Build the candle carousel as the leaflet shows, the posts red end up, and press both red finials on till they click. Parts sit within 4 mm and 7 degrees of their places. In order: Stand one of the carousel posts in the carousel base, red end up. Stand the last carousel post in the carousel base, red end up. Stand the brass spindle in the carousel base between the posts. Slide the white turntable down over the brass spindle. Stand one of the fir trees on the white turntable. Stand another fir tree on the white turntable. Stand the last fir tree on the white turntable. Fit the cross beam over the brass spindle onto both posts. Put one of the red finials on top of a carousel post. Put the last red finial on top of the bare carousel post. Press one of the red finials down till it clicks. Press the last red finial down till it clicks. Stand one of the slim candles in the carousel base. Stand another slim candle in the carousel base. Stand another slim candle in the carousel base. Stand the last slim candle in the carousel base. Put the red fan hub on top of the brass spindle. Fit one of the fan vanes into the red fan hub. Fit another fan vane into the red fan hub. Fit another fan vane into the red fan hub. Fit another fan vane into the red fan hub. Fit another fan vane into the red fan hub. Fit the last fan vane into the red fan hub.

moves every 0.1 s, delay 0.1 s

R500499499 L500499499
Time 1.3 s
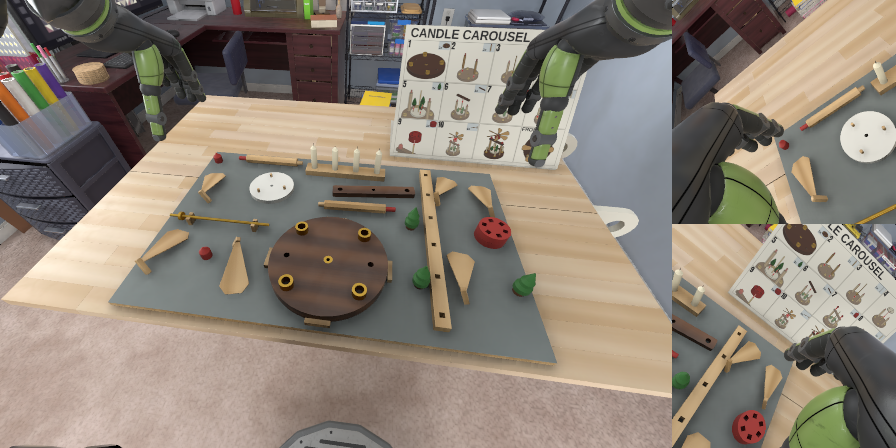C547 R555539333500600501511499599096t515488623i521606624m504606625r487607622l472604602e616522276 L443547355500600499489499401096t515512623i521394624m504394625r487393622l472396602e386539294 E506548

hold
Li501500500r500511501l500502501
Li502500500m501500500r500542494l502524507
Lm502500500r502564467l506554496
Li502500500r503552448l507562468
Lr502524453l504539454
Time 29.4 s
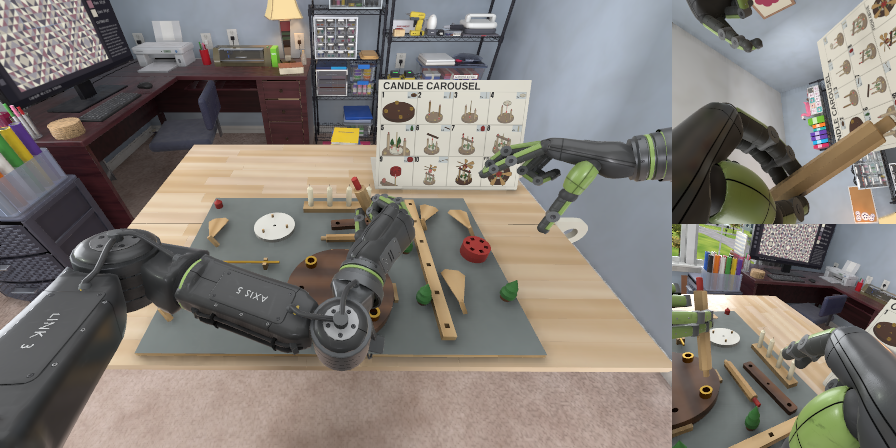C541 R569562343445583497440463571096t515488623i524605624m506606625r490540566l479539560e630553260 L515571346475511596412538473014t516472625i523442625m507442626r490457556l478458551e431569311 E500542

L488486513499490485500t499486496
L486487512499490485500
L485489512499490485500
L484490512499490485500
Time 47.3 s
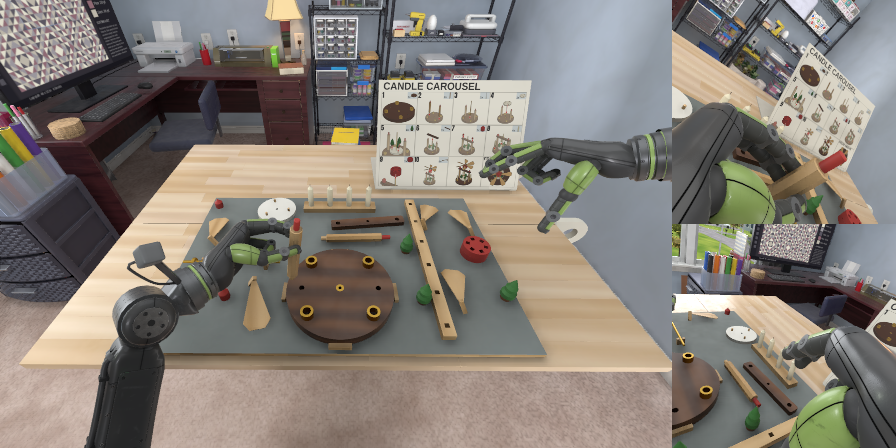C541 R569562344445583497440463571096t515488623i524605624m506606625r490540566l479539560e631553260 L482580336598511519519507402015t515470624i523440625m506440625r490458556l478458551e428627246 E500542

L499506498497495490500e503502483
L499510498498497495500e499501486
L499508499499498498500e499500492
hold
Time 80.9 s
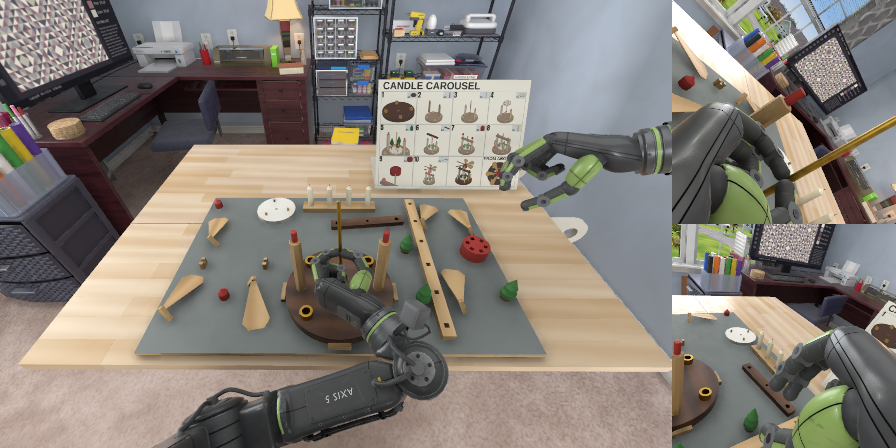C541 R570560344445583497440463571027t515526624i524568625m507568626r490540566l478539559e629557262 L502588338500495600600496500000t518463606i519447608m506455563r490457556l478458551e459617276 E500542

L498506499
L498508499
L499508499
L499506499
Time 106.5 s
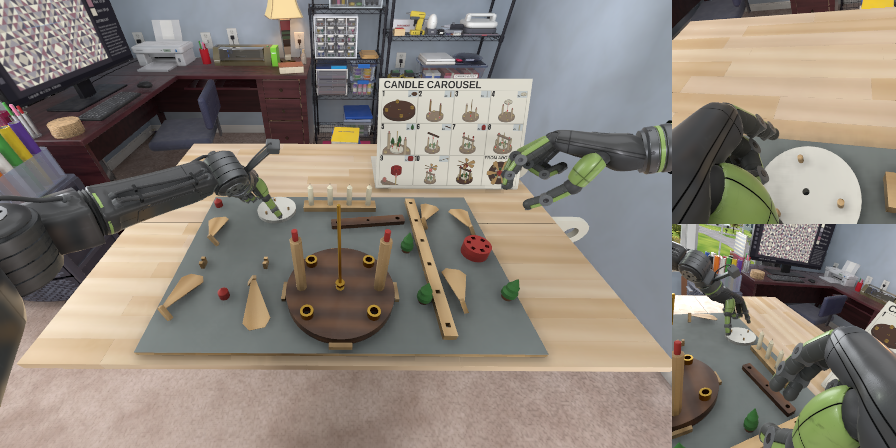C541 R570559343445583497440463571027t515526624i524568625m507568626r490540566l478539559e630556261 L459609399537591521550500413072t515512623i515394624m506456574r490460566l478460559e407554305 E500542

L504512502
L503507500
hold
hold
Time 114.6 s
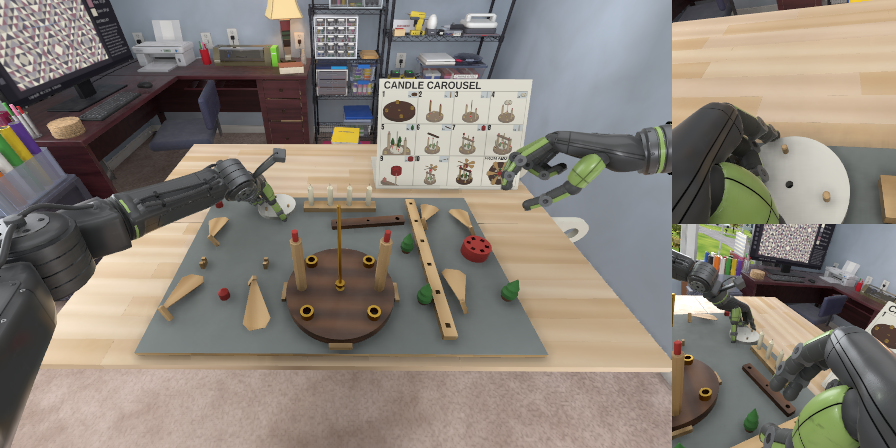C541 R570559343445583497440463571027t515526624i524568625m507568626r490540566l478539559e630556261 L460615404537591520545501410070t515512623i515399625m507456575r490460566l479461560e413559307 E500542

Lt500490503i500502501m500500499l500500499
Lt500482504i500510502m500500497r500500498l500500498
Lt501475504i501520503r500500497l501500497
Lt501474504i501521503m500500497
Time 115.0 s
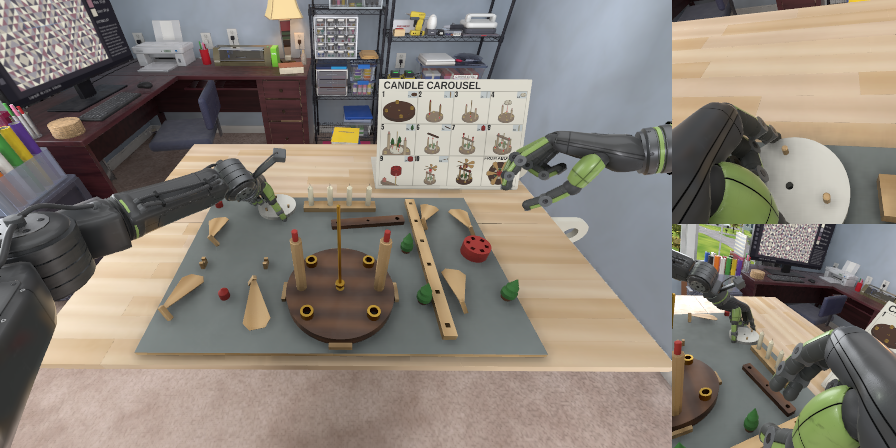C541 R570559343445583497440463571027t515526624i524568625m507568626r490540566l478539559e630556261 L460615404537591520544501410067t515510624i515400625m507456573r490460565l479461559e412559307 E500542

Li500521503m500500497r500500497l501499497
Lm500500497r500500497
Lt500475503m500500497l500500498
Lm500500497r500500497l500500498
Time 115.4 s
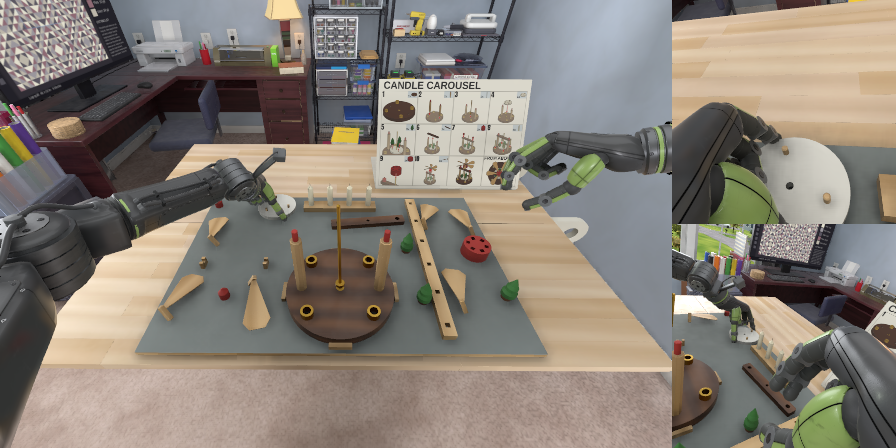C541 R570559343445583497440463571027t515526624i524568625m507568626r490540566l478539559e630556261 L460615404538591520544501410066t515510624i515401626m507456569r491460561l479460555e413559307 E500542

L499499500
L498490500i501521503m500500497r500500497l500499498e500493501
L498479499501501500500e496488499
L497473493501505500500m500500497r499499498l500499498e490487497
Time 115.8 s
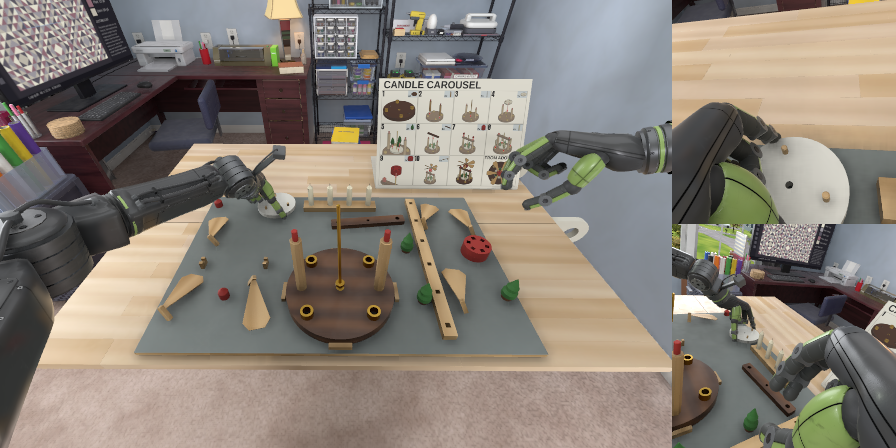C541 R570559343445583497440463571027t515526624i524568625m507568626r490540566l478539559e630556261 L460612404537591520544501410065t515508624i515400625m507456566r491460558l479460553e412557307 E500542

L496474487501510500500
L494476484502514501500
L494477482502517501500m500499499r500498499l500499499
L494477480501518501500
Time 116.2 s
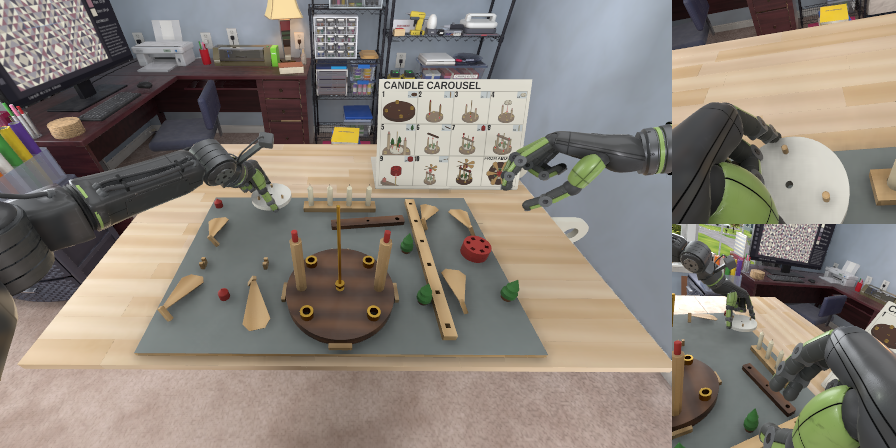C541 R570559343445583497440463571027t515526624i524568625m507568626r490540566l478539559e630556261 L459602398539591515529504404065t515508624i515399625m507456564r490459557l478459552e405552304 E500542

L494477480501518501500
L495477480501519501500
L496478480501519501500
L499479480500518501500
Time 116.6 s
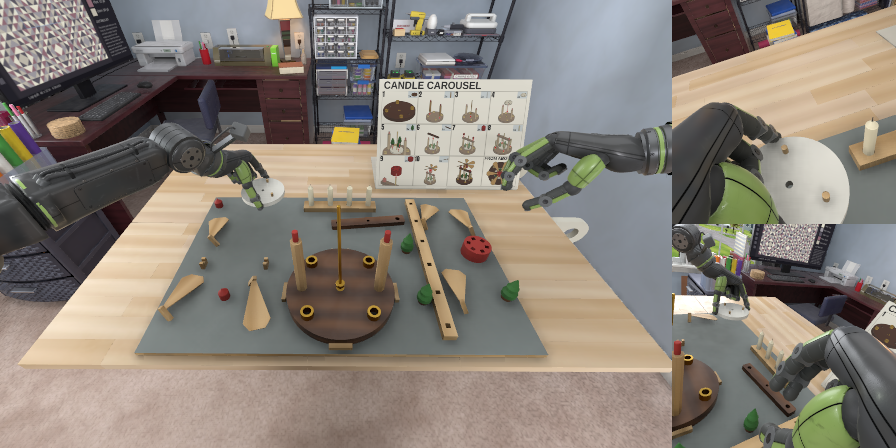C541 R570559343445583497440463571027t515526624i524568625m507568626r490540566l478539559e630556261 L457593389540591505501505400066t515508624i515399625m507455563r490458556l478458551e397550298 E500542

L501480480500518501500
L504480479501519500500
L505481479501518500500
L508482479500518501500e501496501
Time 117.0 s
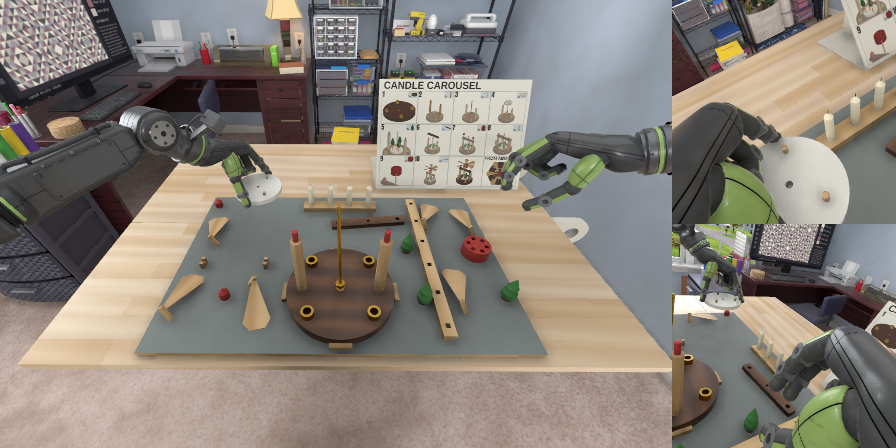C541 R570559343445583497440463571027t515526624i524568625m507568626r490540566l478539559e630556261 L458584380540592495473507404066t515508624i515399625m507455563r490458556l478458551e393549294 E500542

L511482479500519501500e502494501
L512482479500519501500
L513483479500518501500
L513483479500518500500
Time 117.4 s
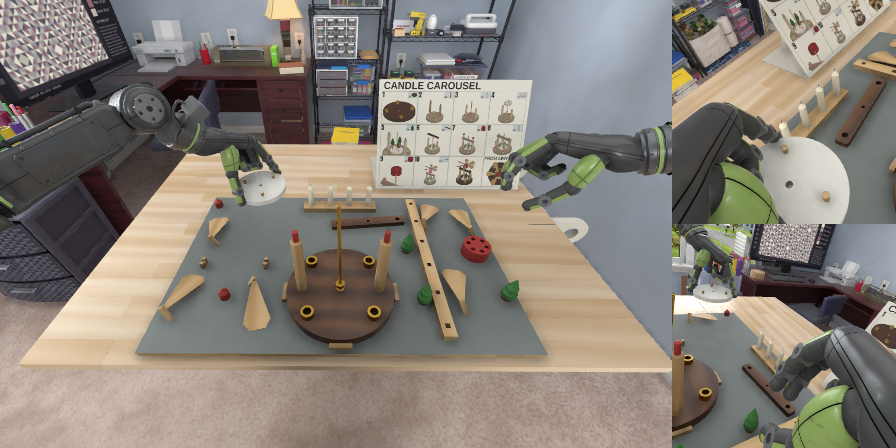C541 R570560343445583497440463571027t515526624i524568625m507568626r490540566l478539559e630556261 L463577371535592485447506415066t515508624i515399625m507455563r490458556l478458551e393547294 E500542

L513483479500518500500
L513483479500518501500t501478503
L513483479499518501500
L513483479499518501500
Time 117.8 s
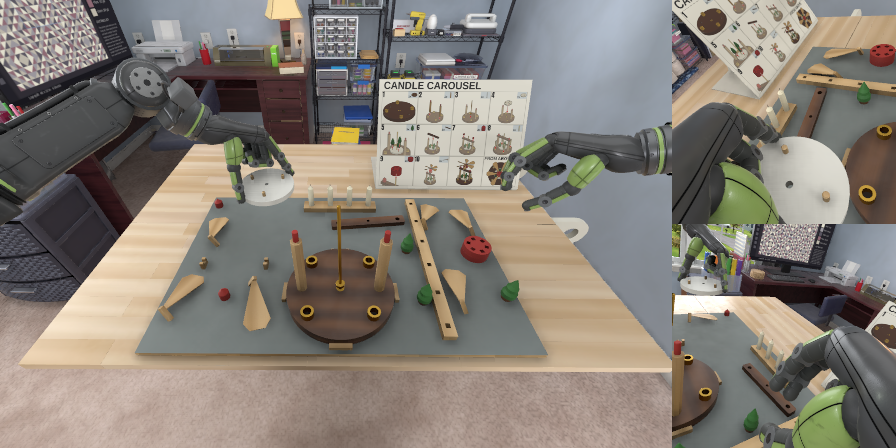C541 R570560343445583497440463571027t515526624i524568625m507568626r490540566l478539559e630556261 L469570362529593476426506433066t515508624i515399625m507455563r490458556l478458551e395546297 E500542

L513482479500518500500
L513483479499518500500i500523503
L513483478499518501500
L514484479499518501500e518490511
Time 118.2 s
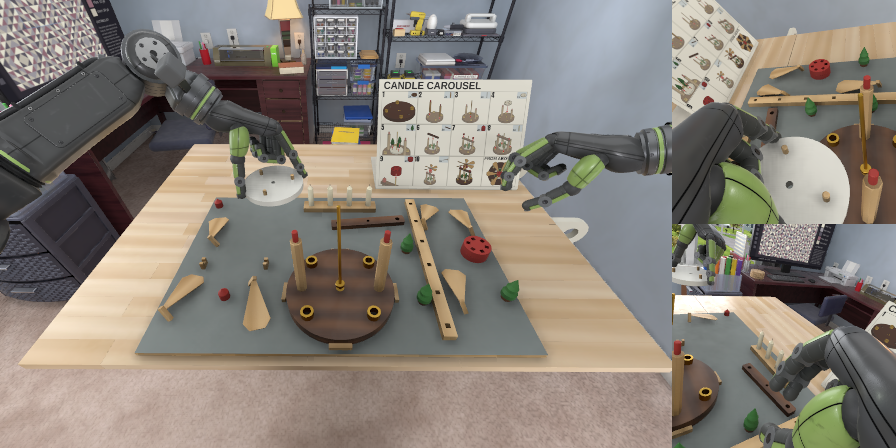C541 R570560343445583497440463571027t515526624i524568625m507568626r490540566l478539559e630556261 L475562353520593468410504456066t515508624i515400625m507455563r490458556l478458551e401544300 E500542

L515485480499518500500e519490511
L517488482499518500500e522493512
L519490483499518501500e526494513
L522493485499518501500e530495513
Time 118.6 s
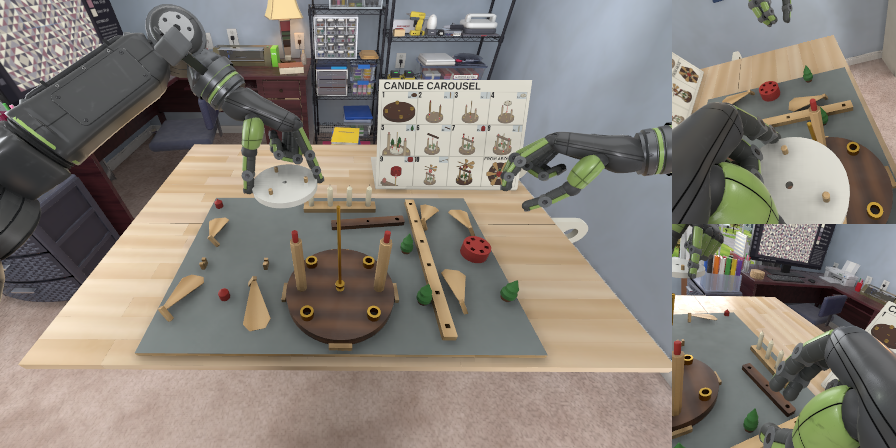C541 R570560343445583497440463571027t515526624i524568625m507568626r490540566l478539559e630557261 L482557345510592463402503482066t515508624i515400625m507455563r490458556l478458551e408540305 E500542

L524496487499518500500e534496514
L526499490498518501500e539498513
L527501491498518501500e542497512
L527503492499517500500e540497509
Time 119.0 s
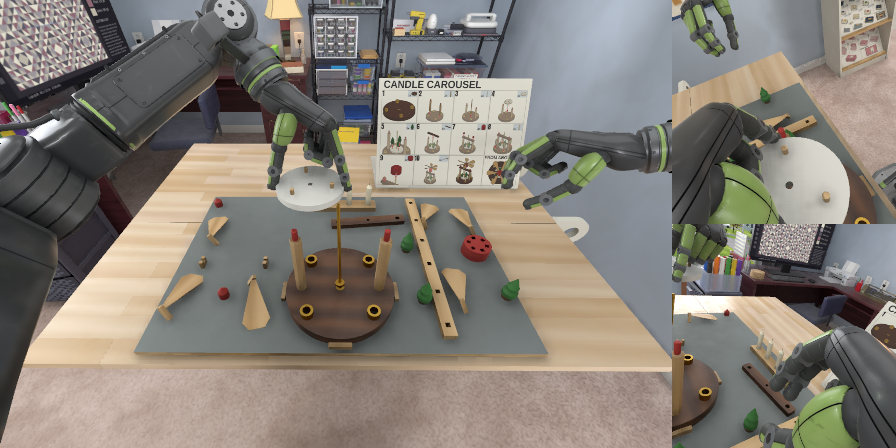C541 R570559343445583497440463571027t515526624i524568625m507568626r490540566l478539559e630556261 L493555340498591460401502510066t515508624i515400625m507455563r490458556l478458551e422538310 E500542

L524503492499515500500
L515506494499510500500
L507510496500505500500
L501507498500502500500
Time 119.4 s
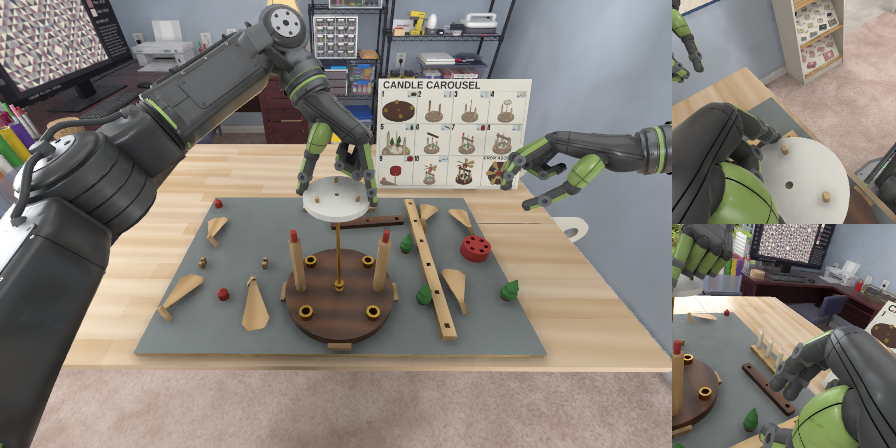C541 R570559343445583497440463571027t515526624i524568625m507568626r490540566l478539559e629556261 L501558337490591459404502529066t515508624i515400625m507455563r490458556l478458551e436538313 E500542

L500502498500501500500
L499499499
hold
hold
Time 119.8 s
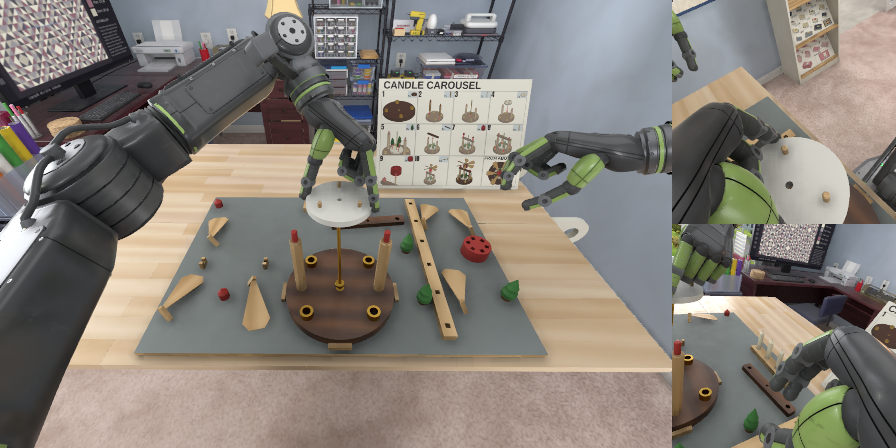C541 R570559343445583497440463571027t515526624i524568625m507568626r490540566l478539559e630556261 L502560337489591459405502530066t515508624i515400625m507455563r490458556l478458551e438539313 E500542

L498500501
L497501503t499478503i501523503
hold
hold
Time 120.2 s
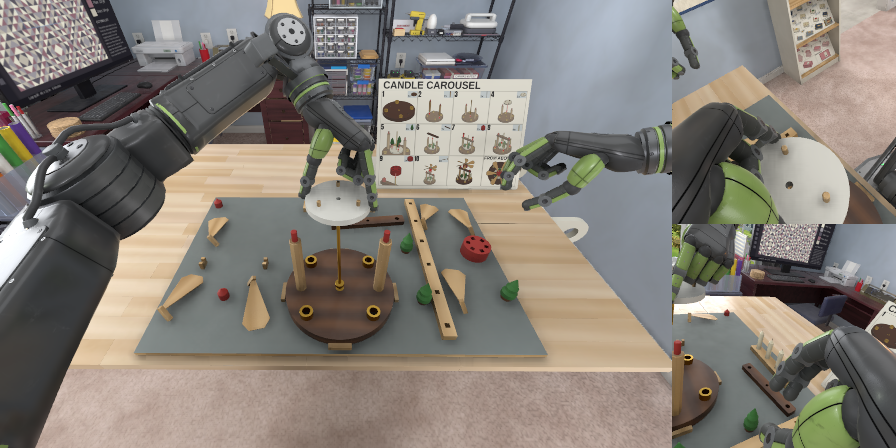C541 R570559343445583497440463571027t515526624i524568625m507568626r490540566l478539559e630556261 L501560338489591459405502530066t515508624i515400625m507455563r490458556l478458551e438539313 E500542

hold
hold
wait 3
L498499499500500501500t502478503
L498500499499500501500
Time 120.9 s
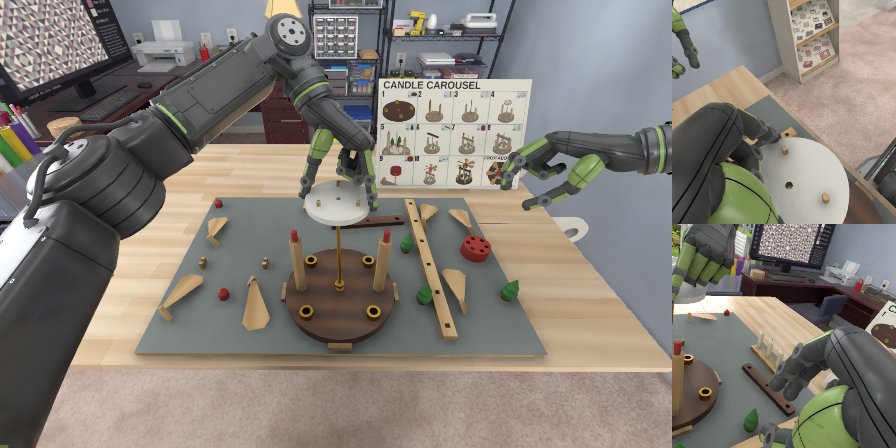C541 R570559343445583497440463571027t515526624i524568625m507568626r490540566l478539559e630556261 L501560338489591459405502530066t514509624i515400625m507455563r490458556l478458551e438539313 E500542

L498502498
L498503498
L499504499
L499504499
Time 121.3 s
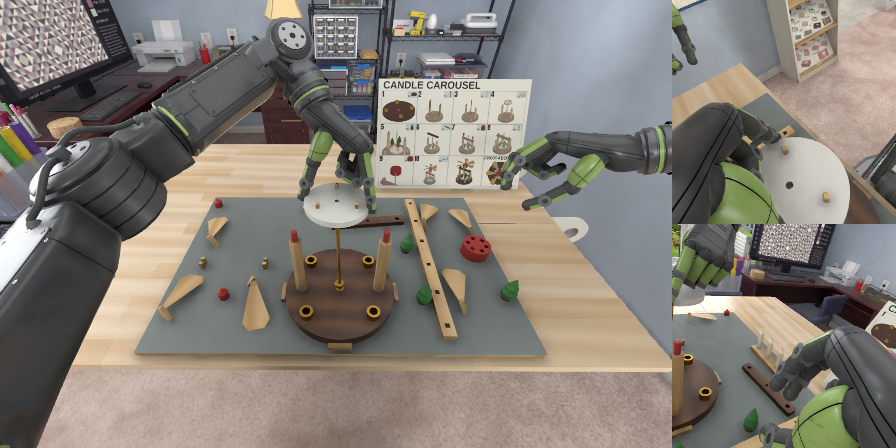C541 R570559343445583497440463571027t515526624i524568625m507568626r490540566l478539559e630556261 L501561338488590459405501530066t515509624i515400626m507455563r490458556l478458551e439540314 E500542

L499503498
hold
hold
hold
L500506496
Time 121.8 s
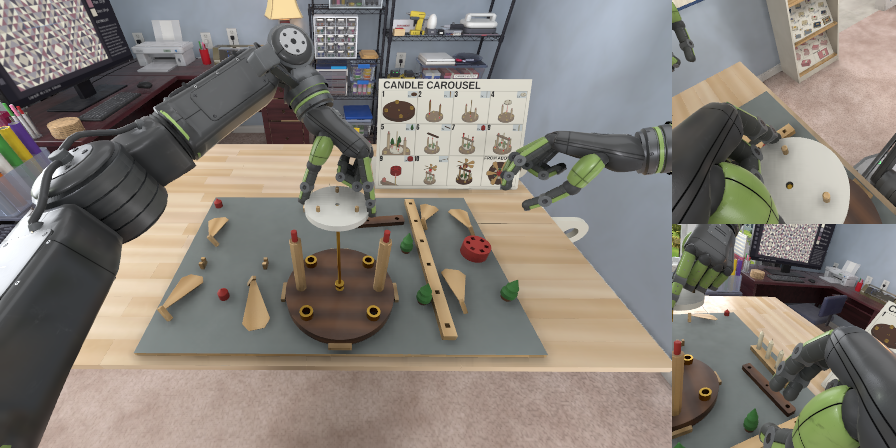C541 R570559343445583497440463571027t515526624i524568625m507568626r490540566l478539559e630556261 L501563338488590459405501530066t515509624i515400626m507455563r490458556l478458551e438541314 E500542

L501514493
L501518492501500499500
L502519493
L500523496e494511499
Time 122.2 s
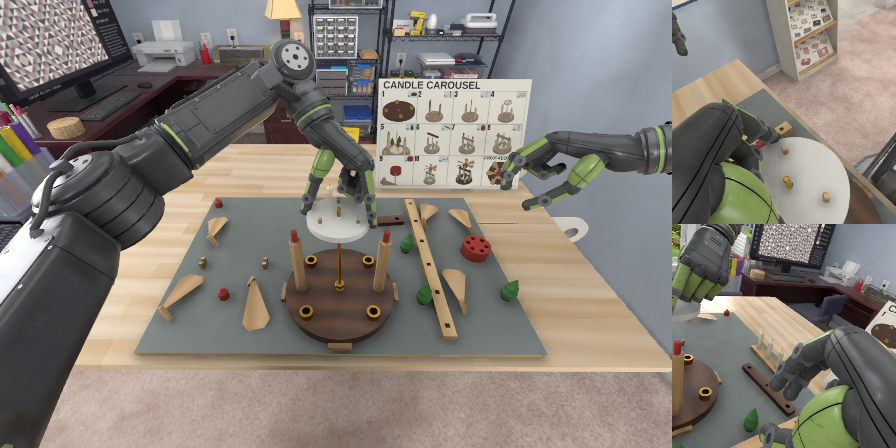C541 R570559343445583497440463571027t515526624i524568625m507568626r490540566l478539559e630556261 L502568336488591459405502530066t515509624i515400626m507455563r490458556l478458551e435544314 E500542

L499529498
L499531499
L499532499t499478503
L499531499
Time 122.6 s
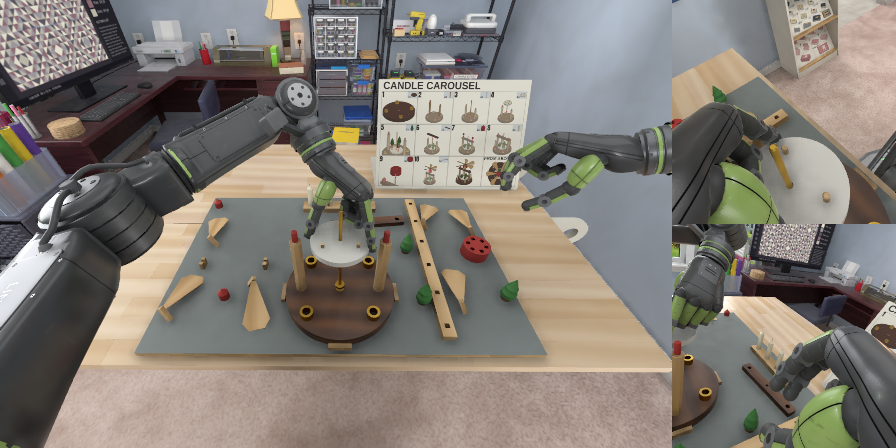C541 R570560343445583497440463571027t515526624i524568625m507568626r490540566l478539559e630556261 L502581336489591459405502530066t515509624i515400626m507455563r490458556l478458551e433551314 E500542

L499530499
L499530499e501514499
L499531499e501512499
L499528499
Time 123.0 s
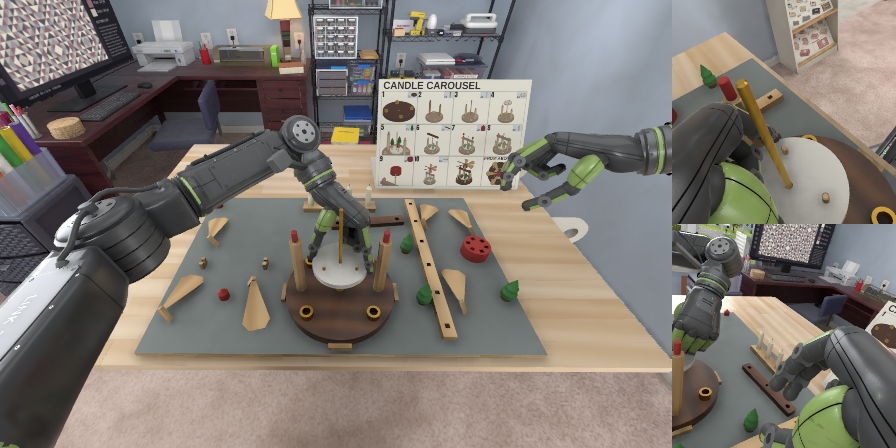C541 R570560343445583497440463571027t515526624i524568625m507568626r490540566l478539559e630556261 L503595336489591459405502530066t514509624i515400625m507455563r490458556l478458551e433558313 E500542

L499522499
L499514499
L499507499
L499503498t501478503
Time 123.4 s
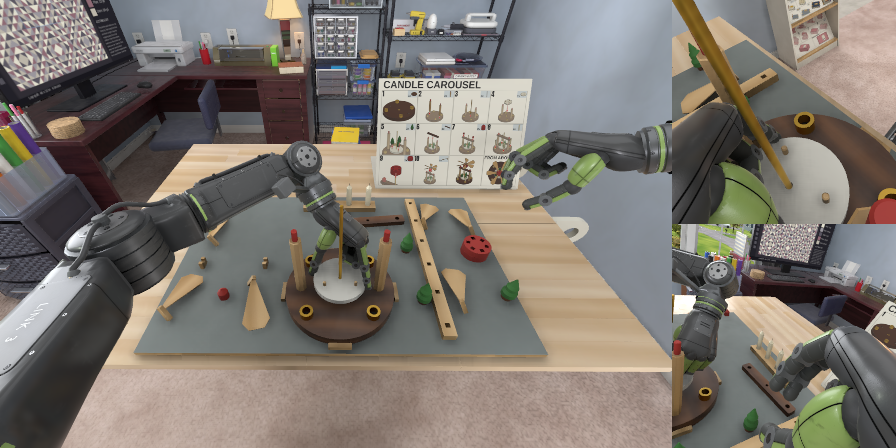C541 R570559343445583497440463571027t515526624i524568625m507568626r490540566l478539559e630556261 L502605336489591459405502530066t514508624i515400625m507455563r490458556l478458551e433563312 E500542

hold
hold
hold
Lt500484503i500517503
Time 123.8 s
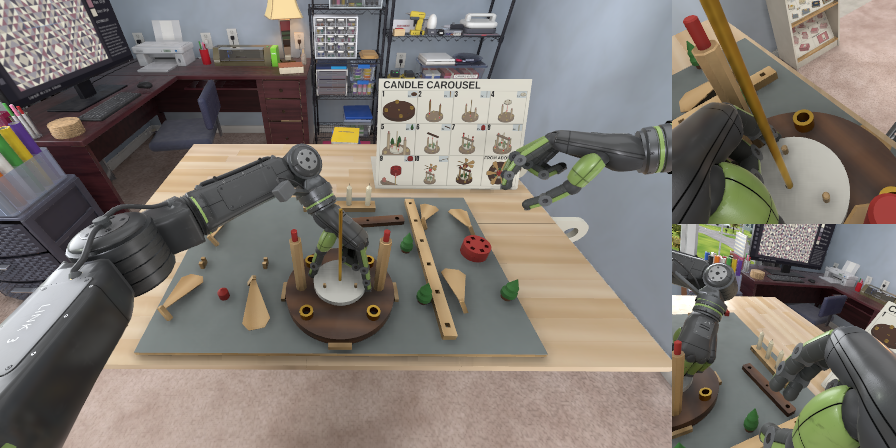C541 R570559343445583497440463571027t515526624i524568625m507568626r490540566l478539559e630556261 L502606336489591459405502530066t515509624i515400626m507455563r490458556l478458551e433563313 E500542

Lt500495501i500506501
Lt500501500i500499500
Lt500503499i500497499
Lt500504499i500496499
hold
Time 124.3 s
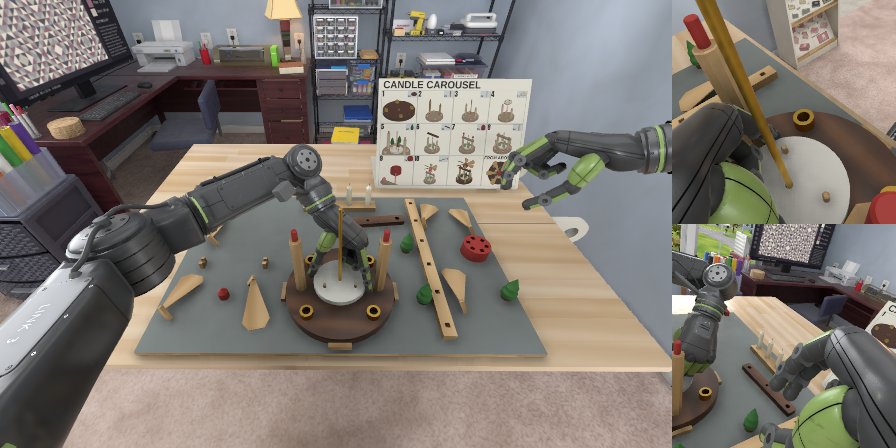C541 R570559343445583497440463571027t515526624i524568625m507568626r490540566l478539559e630556261 L502606336489591459405502530070t515511623i515397625m507455563r490458556l478458551e433563312 E500542

hold
Lm500501502r500501502l500501501
Lt500499501m500501506r500501504l501502503
Li500499500l501502506
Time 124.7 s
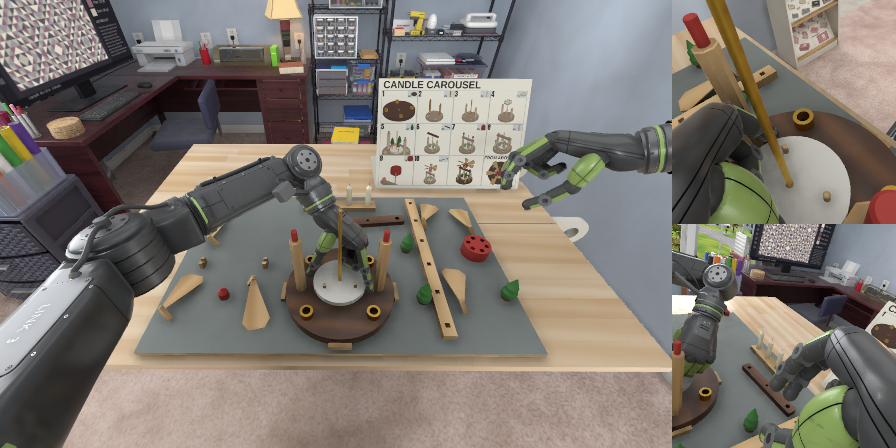C541 R570559343445583497440463571027t515526624i524568625m507568626r490540566l478539559e630556261 L502606336489591459405502530074t515514622i515395624m507455563r490458556l478458551e433564312 E500542

Lm500500506r500501506l500500504
Lm500500506r500501505l500501503
Lr500501505l500500502
R499500498500500499500t500498500i500502500m500502500 L498497500r500500502
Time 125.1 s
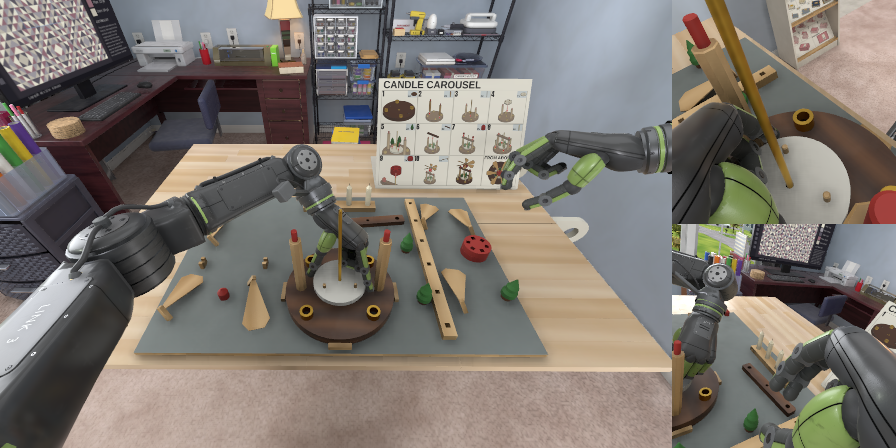C541 R570559343445583497440463571027t515526624i524568625m507568626r490540566l478539559e630556261 L502606336489591459405502530072t515513623i515396624m507456571r490460563l478460556e433563312 E500542

R502508496501498496500 L493488501r500500502l500500502
R505518494502496491500t500495500i500504500m500505500 L486478504500499500500
R507527491502495487500 L480474511501495499500
R508532490502494485500 L475475518501491497500
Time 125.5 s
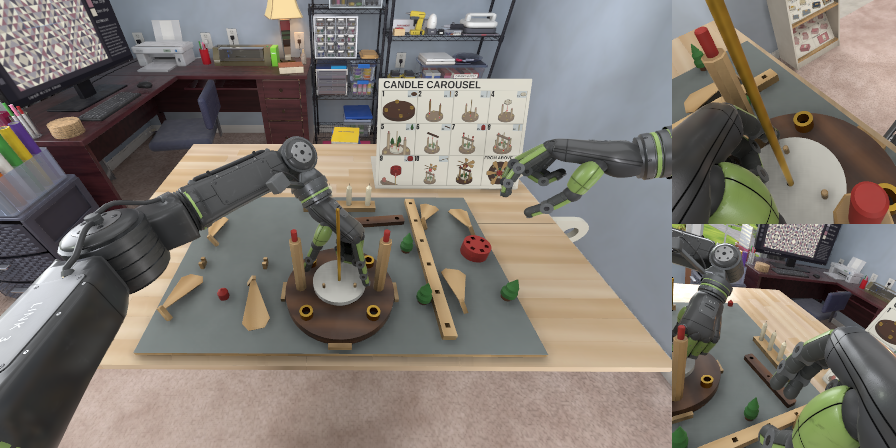C541 R572564342450587497436466569031t515524624i524570625m507570626r490540566l478539559e630556260 L500601337489591459405502530072t515513623i515396624m507456574r490460566l478460559e431561312 E500542

R509534490503493484500 L470475525500487495500
R509534490503492484500 L467475530500484495500e482488496
R509534489502493484500 L466478527501483495500e479490495
R509534489502493484500 L466482521501483495500e475495492
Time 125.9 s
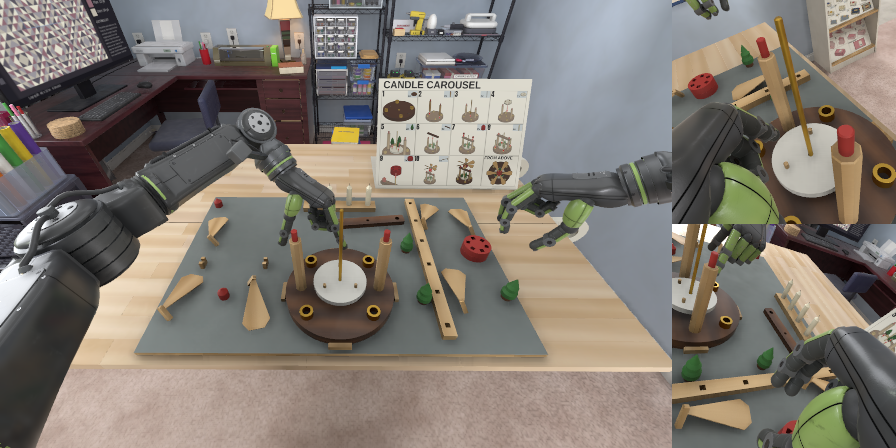C541 R577579339472596497423480561036t515521624i524572625m507573626r490540566l478539559e631557258 L488591348502591459401508511072t515513623i515396624m507456574r490460566l478460559e423557311 E500542

R508531490503494486500 L466485515501483495500e470497488
R507528491502494487500 L465487509501483494500
R506520493502495490500 L464488505502483494500
R503513495501497493500 L464488503502483495500
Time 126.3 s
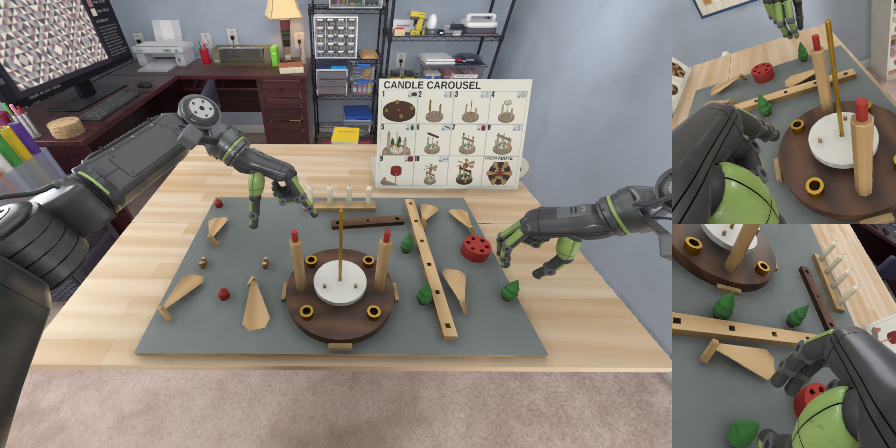C541 R582594335494600499415495552036t515521624i524572625m507573626r490540566l478539559e632557255 L474584356520591463402516485072t515513623i515396624m507456574r490460566l478460559e409556305 E500542

R501506497 L464486501501483495500
L464483500501483494500
L464480497501483494500
L464479493501484494500e468495468
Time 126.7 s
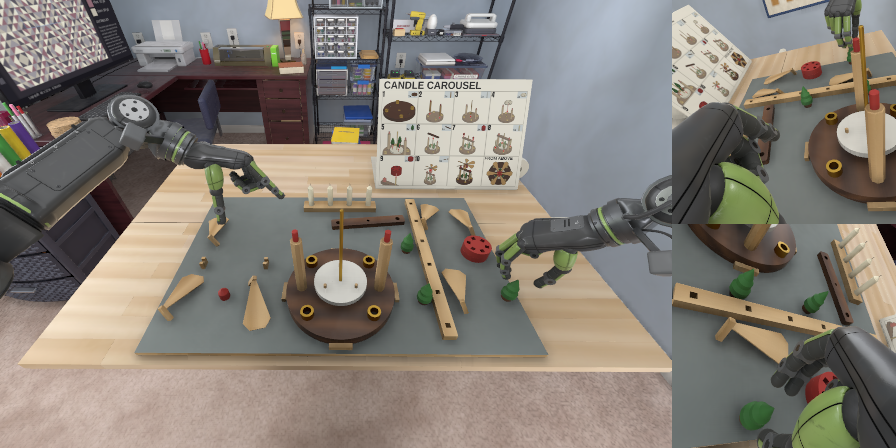C541 R583598334500600500413500550036t515521624i524572625m507573626r490540566l478539559e632557254 L459578357536589473411524461072t515513623i515396624m507456574r490460566l478460559e394557295 E500542

L464479486502484494500
L464478479502483495500
L466479474501484495500
L470480474502486495500
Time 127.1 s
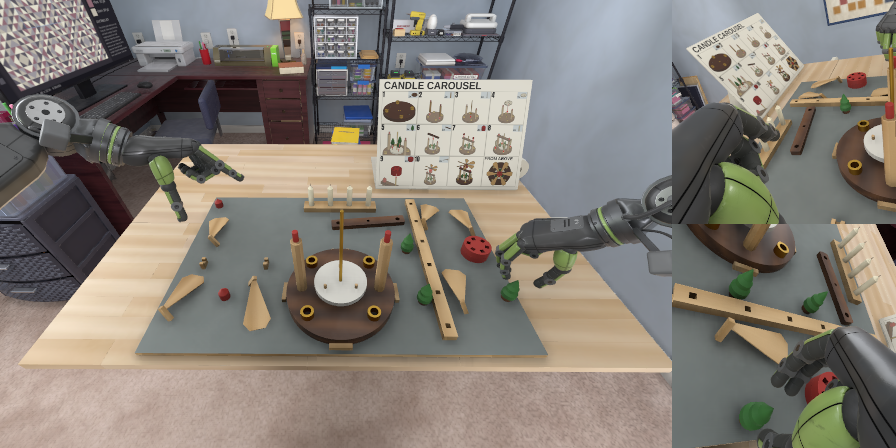C541 R583598334500600500414500550036t515521624i524572625m507573626r490540566l478539559e632557254 L444569353549586486426532440072t515513623i515396624m507456574r490460566l478460559e379555278 E500542

L478485478501489496500
L485490485500493497500
L492495493500497498500
L498498498
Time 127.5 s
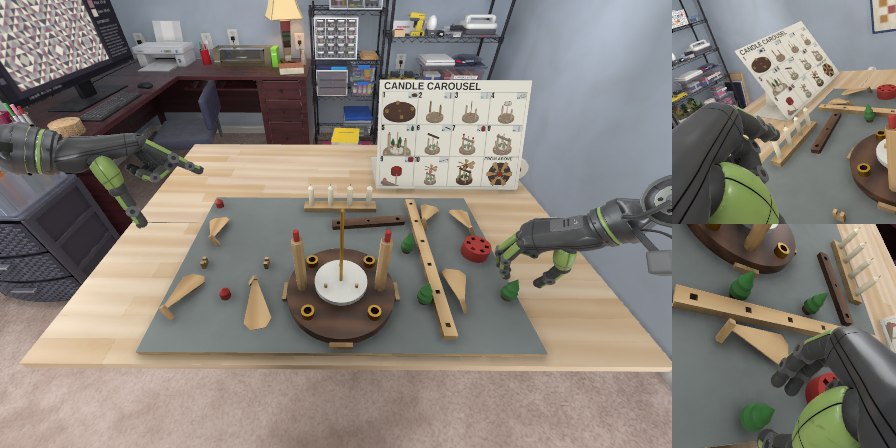C541 R583598334500600500414500550036t515521624i524572625m507573626r490540566l478539559e632557255 L434563344555583497440537429072t515513623i515396624m507456574r490460566l478460559e371553261 E500542

L500499499
hold
hold
hold
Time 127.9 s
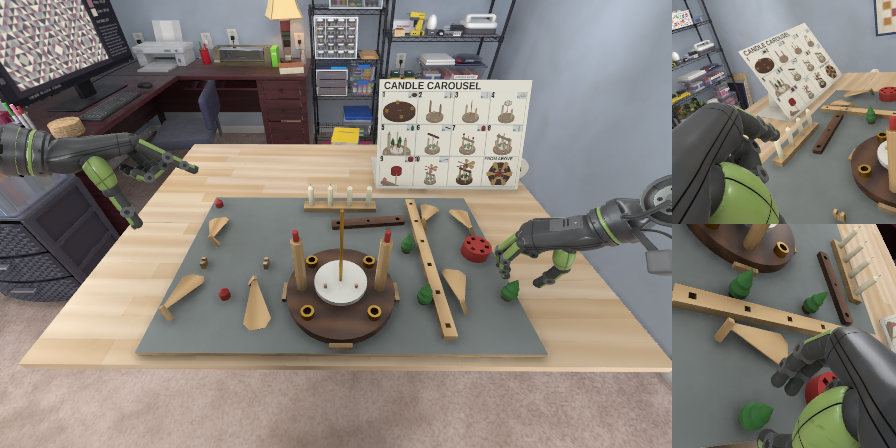C541 R583598334500600500413500550036t515521624i524572625m507573626r490540566l478539559e632557255 L433562344556583497441538429072t515513623i515396624m507456574r490460566l478460559e370553260 E500542

R501499499
L501499499
hold
hold
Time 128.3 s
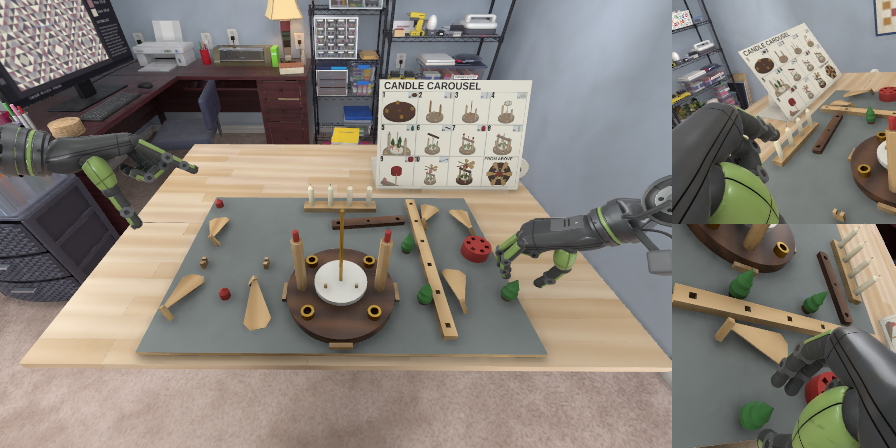C541 R584598334500600500414500550036t515521624i524572625m507573626r490540566l478539559e632557255 L434562344556583497441538429072t515513623i515396624m507456574r490460566l478460559e370553260 E500542

hold
R500509499
R500519499
R500521499
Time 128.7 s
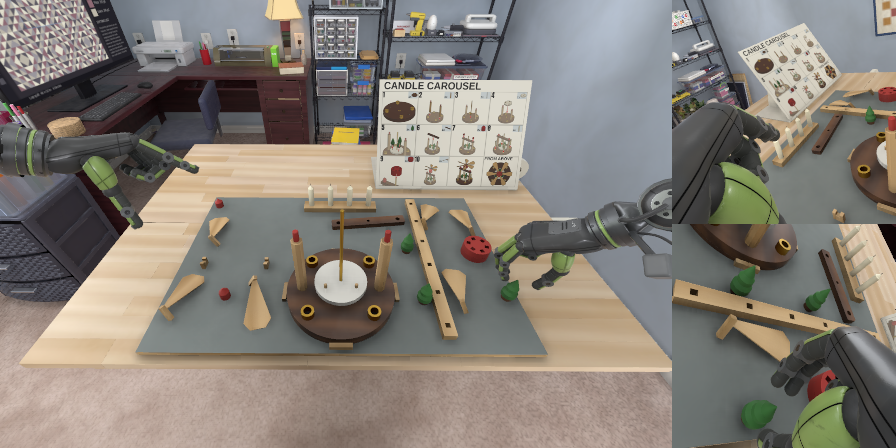C541 R584601334500600500414500550036t515521624i524572625m507573626r490540566l478539559e632558255 L434562344556583497441538429072t515513623i515396624m507456574r490460566l478460559e370553260 E500542

R500518500
R500517500
R500515499
R500508498
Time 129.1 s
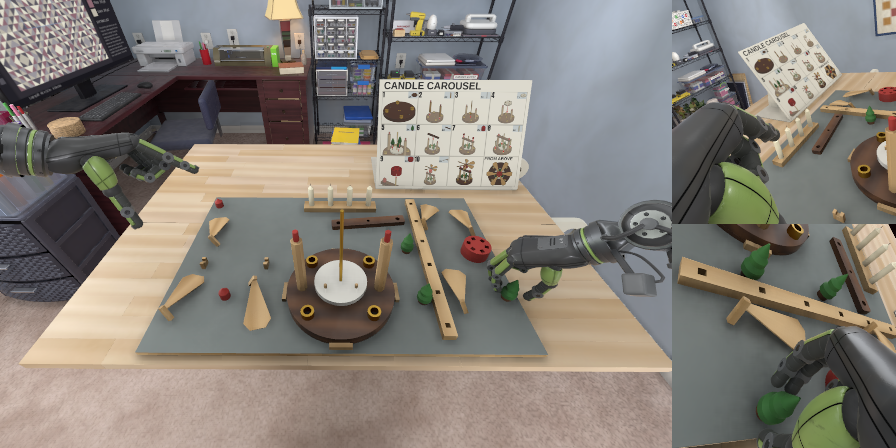C541 R584610335500600500414500550036t515521624i524572625m507573626r490540566l478539559e632560255 L434562344556583497441538429072t515513623i515396624m507456574r490460566l478460559e370553260 E500542

hold
R500499499
Rt500506500i500495500m500494500
hold
Rt500506500i500495500m500494500
